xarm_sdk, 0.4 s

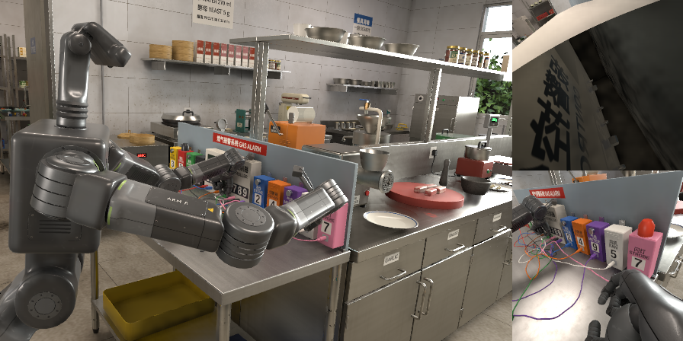R 575 19 135, -48 47 -74, 71 71 0, 14, tips 17 27 106, 17 67 108, 6 43 74, -10 40 66, -22 39 59. L 556 632 54, 21 14 -97, 39 -92 -5, 9, tips 11 -35 123, 23 -58 126, 7 -59 125, -10 -43 56, -22 -42 51. Base. Camera 127 -972 526, 32 92 -21, 95 -31 6
right.set_servo_cartesian([575.3, 19.1, 134.5, -179.7, -42.0, 134.8])
right.set_gripper_position(120)
right.move_thumb(17.5, 26.6, 106.1)
right.move_index(17.5, 67.0, 108.0)
right.move_middle(6.2, 43.2, 74.0)
right.move_ring(-10.3, 40.3, 66.1)
right.move_little(-21.6, 38.7, 59.3)
left.set_servo_cartesian([556.4, 632.2, 53.6, -176.9, -14.2, 22.5])
left.set_gripper_position(77)
left.move_thumb(11.2, -34.7, 123.5)
left.move_index(23.2, -57.9, 125.6)
left.move_middle(6.7, -59.0, 125.4)
left.move_ring(-10.0, -42.7, 56.3)
left.move_little(-21.6, -41.9, 51.3)
base.move(0.0, 0.0, 0.0)

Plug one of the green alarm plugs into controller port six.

right.set_servo_cartesian([575.7, 19.4, 134.1, -179.6, -42.0, 134.8])
right.set_gripper_position(119)
right.move_thumb(17.4, 26.4, 106.1)
right.move_index(17.4, 67.0, 107.9)
right.move_middle(6.2, 43.2, 74.1)
right.move_ring(-10.3, 39.9, 65.4)
right.move_little(-21.2, 38.8, 59.4)
left.set_servo_cartesian([557.6, 631.8, 53.5, -177.5, -14.1, 21.6])
left.set_gripper_position(97)
left.move_thumb(10.9, -32.9, 123.9)
left.move_index(23.7, -59.9, 125.7)
left.move_middle(7.1, -60.2, 125.6)
left.move_ring(-10.9, -42.9, 56.4)
left.move_little(-21.2, -41.1, 51.5)
base.move(-0.1, 0.0, 0.0)
